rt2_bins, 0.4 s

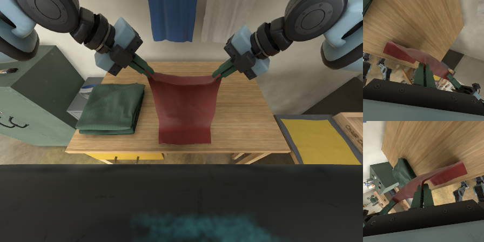R 483 -113 1111, 27 52 -81, -32 -75 -58, 4. L 478 100 1126, 27 -52 -81, 34 -74 58, 3. Base. Head 0 57. Camera 156 0 1353, 54 0 -84, 0 -100 0

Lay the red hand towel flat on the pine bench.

0 163 127 95 128 126 129 251 163 128 96 128 127 127 253 128 128 128 128 128
